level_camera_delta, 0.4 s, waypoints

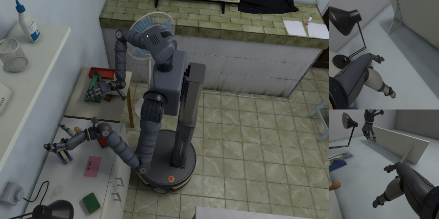R -405 1223 936, -87 24 -43, 0 -87 -49, 96, tips 15 -12 123, 23 106 124, 6 106 125, -10 40 66, -22 39 60. L -459 1002 542, -96 -5 26, 26 2 97, 96, tips 15 12 123, 23 -106 124, 6 -106 125, -10 -40 66, -21 -39 60. Base. Camera 1418, 3 82 57, 100 -4 0

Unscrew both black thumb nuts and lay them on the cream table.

R500500499t500500500i500500500m500500500r500500500l500500500 L500500500t500500500i500500500m500500500r500500500l501500500 B506500404
